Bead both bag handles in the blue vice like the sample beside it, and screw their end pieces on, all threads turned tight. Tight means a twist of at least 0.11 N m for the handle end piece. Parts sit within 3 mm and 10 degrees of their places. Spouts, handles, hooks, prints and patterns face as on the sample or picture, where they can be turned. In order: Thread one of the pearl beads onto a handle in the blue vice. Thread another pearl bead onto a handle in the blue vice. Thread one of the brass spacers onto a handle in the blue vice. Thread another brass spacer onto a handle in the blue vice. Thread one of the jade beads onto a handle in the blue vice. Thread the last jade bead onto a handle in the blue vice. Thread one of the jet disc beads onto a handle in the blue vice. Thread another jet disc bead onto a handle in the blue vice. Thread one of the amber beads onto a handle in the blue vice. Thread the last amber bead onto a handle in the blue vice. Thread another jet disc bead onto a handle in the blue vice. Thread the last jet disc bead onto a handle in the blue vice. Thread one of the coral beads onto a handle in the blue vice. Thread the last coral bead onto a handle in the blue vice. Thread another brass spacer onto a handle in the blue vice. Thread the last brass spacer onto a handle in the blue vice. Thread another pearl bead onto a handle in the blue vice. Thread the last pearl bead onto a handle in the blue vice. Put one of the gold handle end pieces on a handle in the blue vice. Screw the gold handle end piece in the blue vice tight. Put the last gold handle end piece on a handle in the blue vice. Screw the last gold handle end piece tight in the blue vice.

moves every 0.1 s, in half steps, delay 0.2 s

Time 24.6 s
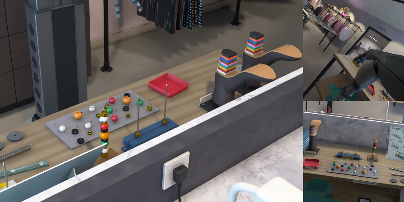C533 R477726785546588490583453470096t515488623i521606624m504606625e488630777

hold
B503500499
B512500498
B524500495
B536500493
B547500490
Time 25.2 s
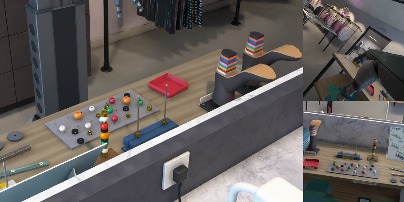C533 R480726781546588489583453470096t515488623i521606624m504606625e491630773

B555499489
B561499487
B565499488
B566499489
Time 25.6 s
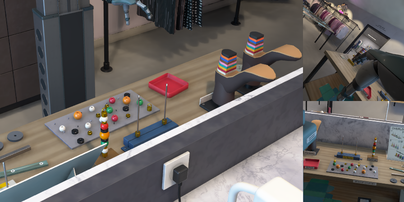C533 R492726760546588488582453467096t515488623i521606624m504606625e502630751

B565499488
B562499488
B557499489
B549500491
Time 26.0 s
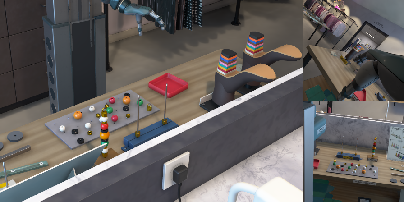C533 R506726733545588486581453464096t515488623i521606624m504606625e516630725

B540500494
B529500494
B517500496
hold
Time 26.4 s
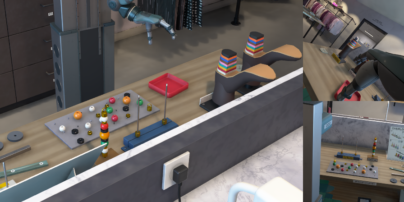C533 R515726716545588485580453462096t515488623i521606624m504606625e525630708

hold
hold
hold
hold
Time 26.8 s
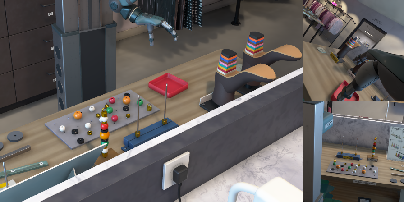C533 R515726716545588485580453462096t515488623i521606624m504606625e525630707

hold
Ri498500500m500487500
Ri496500500m500461491
Ri495500500m501444468
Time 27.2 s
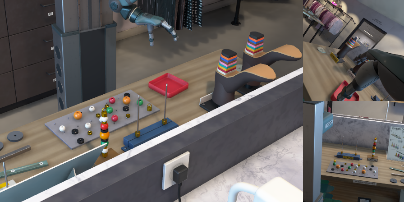C533 R515726715545588485580453462096t515488623i521606624m504603625e525630707

Rm502455454
Ri498500500m502479461
hold
hold
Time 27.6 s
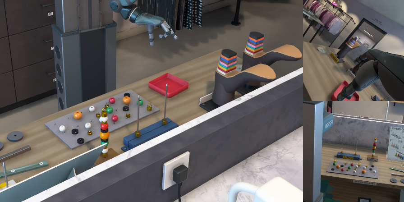C533 R516726715545588485580453462071t515488623i516604624m506544581e525630707

hold
R500502492502504500500t500509501i500491501
R500504482504508500500t500511501i500489501
R499506466508516502500t500514501i500486501
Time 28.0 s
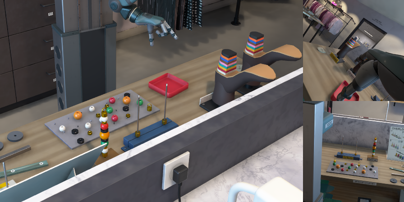C533 R516726715545588485580453462071t515488623i516605624m506544575e525630707

R497508450512524502500t500512500i500487500
R496508436514530500500t500512500i500487500
R492508430516534500500t500513500i500488500
R488508428516534500500t500512500i500488500
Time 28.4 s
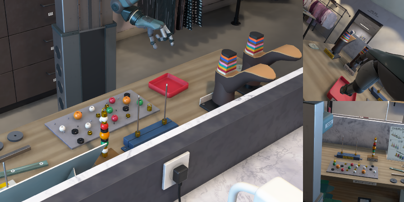C533 R515728705542590485572457445042t515507624i516584625m506544575e521626696

R482508425516534500500t500511500i500488500
R476508427516534500500t500509500i500495500
R474506427516534498500t500499500
R470504427514534496500t501506498i501491498m500500499
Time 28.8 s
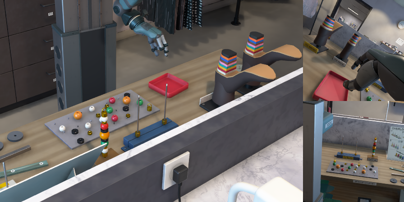C533 R512730690538591487555466424022t515521625i516571625m506543575e512620682

R464504427514534496500t500503500i500498500m499500500
R460502429514534496500t500509498i500492498m500500499
R454502431514534496500t499501501i499503501m500500501
R450500433514536496500t500505499i500494499m500500499
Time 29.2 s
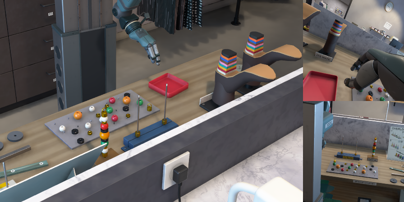C533 R505731675537592487533474409015t516525624i516566625m506543574e500615671

R446500434514536494500t500498501i500504501m500500501
R444500436512534494500i500503501
R440498438512534494500t500497501
R436496442512534494500
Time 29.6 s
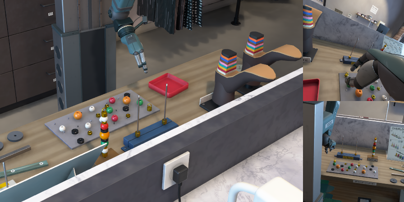C533 R495731661538592487507483402014t515526624i516567625m506543574e486609662

R431496446512536494500
R427496448510536492500
R425496452510534492500
R429496458510532494500
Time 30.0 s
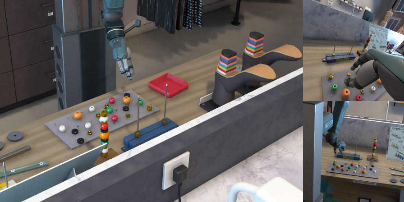C533 R481730649539591485481492402016t515525625i516569626m506543575e471603656

R435494466508528494500
R449496477506520496500
R466498487504514498500
R484498494
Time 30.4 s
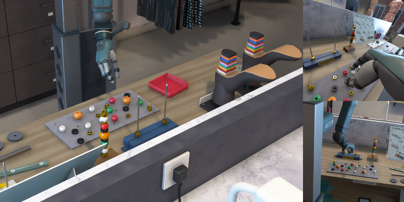C533 R468730642540590483461500408016t515525625i516569626m506543575e459599654

R494498498500502500500
hold
hold
R496510494
R490524484500502500500
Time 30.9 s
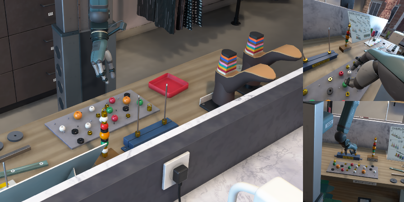C533 R466729641540590482459500409016t515525625i516569626m506543575e457598654

R483546470500506500500
R477562457500508500500
R473570451500508500500
R473568453500508500500
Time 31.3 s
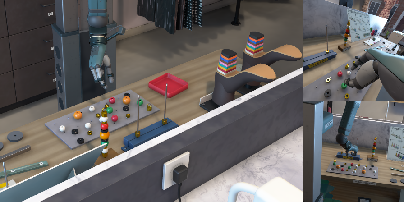C533 R464736636539590481456500410016t515525625i516569626m506543575e454606653

R479552465
R485532480
R492514490
R496504498
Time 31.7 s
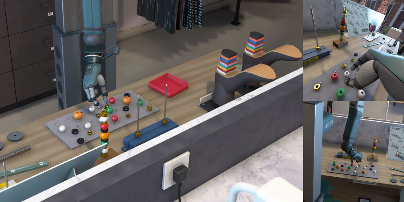C533 R460749627538590480452501412016t515525625i516569626m506543575e451616653

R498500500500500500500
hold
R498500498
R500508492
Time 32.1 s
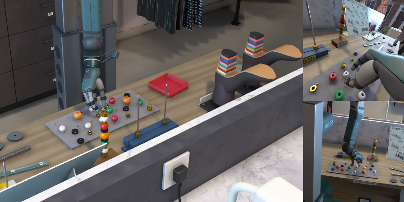C533 R459750627538590480452500412016t515525625i516569626m506543575e450617653

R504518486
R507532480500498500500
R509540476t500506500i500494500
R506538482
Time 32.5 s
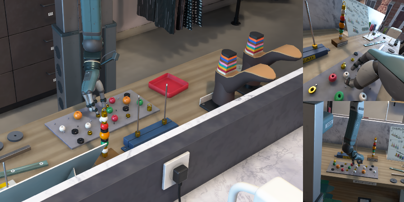C533 R460753624538590480452500412016t515525625i516569626m506543575e451620654

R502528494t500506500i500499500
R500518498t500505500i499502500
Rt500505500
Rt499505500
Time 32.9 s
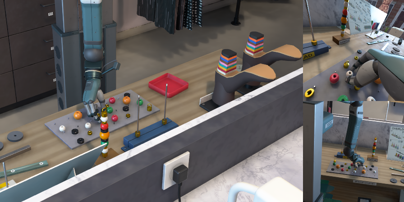C533 R461760621538590480453500412008t516531625i516565626m506543575e451626654

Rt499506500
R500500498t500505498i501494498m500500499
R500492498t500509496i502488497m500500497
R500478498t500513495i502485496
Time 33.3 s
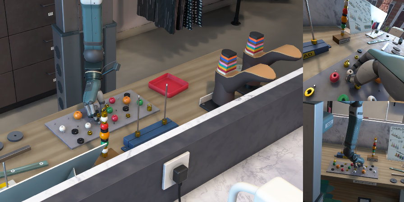C533 R461760622539590480453501412006t516534625i515566626m506543575e451626654

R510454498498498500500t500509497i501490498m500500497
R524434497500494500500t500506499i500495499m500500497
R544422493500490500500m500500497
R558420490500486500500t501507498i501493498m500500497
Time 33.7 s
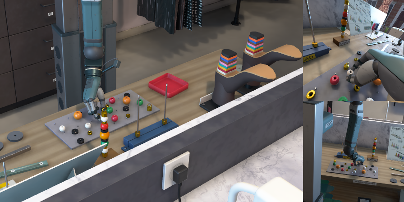C533 R462753621539590480454500411005t515534624i515564626m506544571e453617653

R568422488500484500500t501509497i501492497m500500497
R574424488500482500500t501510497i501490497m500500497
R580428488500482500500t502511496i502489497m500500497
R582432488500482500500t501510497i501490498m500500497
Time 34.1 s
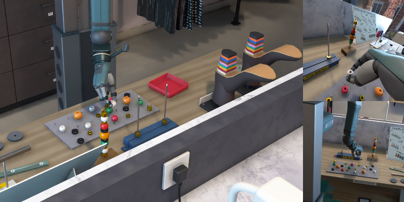C533 R474736619540590484463500407005t515534624i515564625m507544567e462600655

R584436488500482500500t501508498i501492498m500500497
R588440486500482498500t501509497i502490497m500501498
R590444486502484498500t501508498i502491498
R590448486502484500500t501510497i502490497
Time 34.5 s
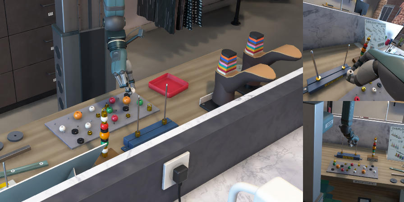C533 R489723617542590489474500403005t516534624i515564626m507544564e469590658

R586458486500484500500t501511497i501489497
R578470488498486500500t501512496i501488496
R558482492500490500500t501513496i501487496
R536490495500494500500t501509498i501492498
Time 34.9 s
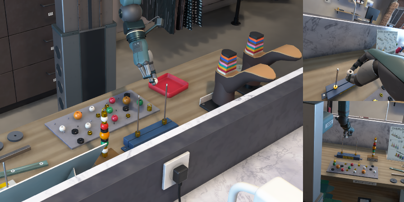C533 R509712614543590495488500401005t516534624i515564625m507545563e480580665

R518496498t501506499i501495499
Rm500500501
hold
Rm500500502
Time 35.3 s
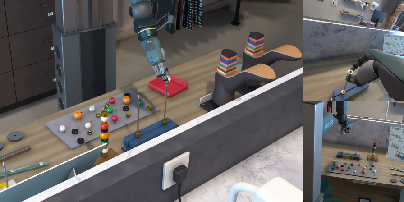C533 R516710613543590497492500400006t516534625i515564626m507545563e482580666

R500502502
R496506502
R494512502
R496516500
R498520500
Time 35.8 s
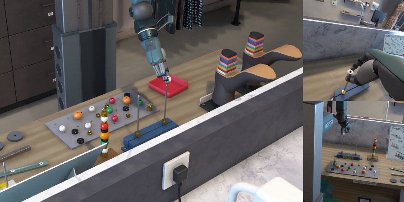C533 R516711613543590496491500400006t516534625i515564626m507545565e482581666

R498530500
R498542500
R500562500
R500580500
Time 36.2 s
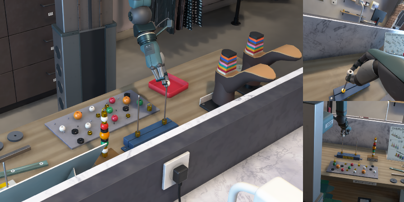C533 R515715613543590496491500400006t516534625i515564626m507545565e482584665

R500590500t501507498i501493498
R498592500t501508498i501492498m500500499
R498588500t501509497i501491497
R498578500t501511496i501490497m500500498
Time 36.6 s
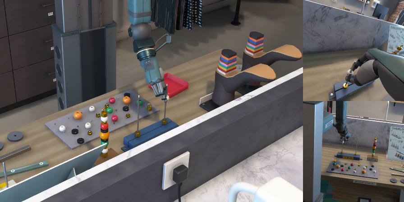C533 R516734613543590497491500400006t516534625i515564626m507545565e484604661

R498556500t501512496i502488497
R498534500t501509497i502491497
R498516500t500503499i500497499m500500501
R498506500t500498500i500501500
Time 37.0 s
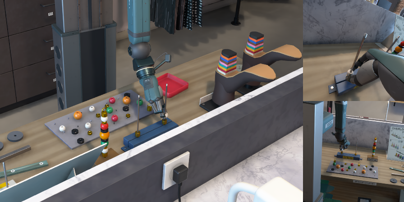C533 R516748613543590496491500400005t516534624i515564625m507545563e484617661

Rt500497500i500503500
R500502500t500495500i500505500
Rt500490500i500507500m500499505
Rt499493500i499503500m500499507
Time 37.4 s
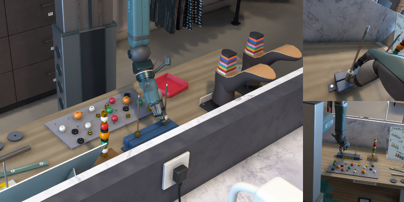C533 R515750613543590496491500400009t516531624i516566625m507545564e484618661

R498500500m500499507
R488500500500502500500i500498500m499500505
R474500501500506500500t500501500i501499500m499500504
R452498503500510500500i500499500
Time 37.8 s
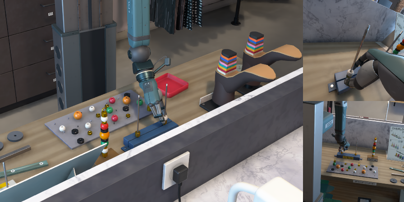C533 R515750613543590496491500400018t515524624i515571625m507543571e484618661

R430500506500514500500i500499500
R412500508500518500500
R400500507500520500500
R394500507500522500500
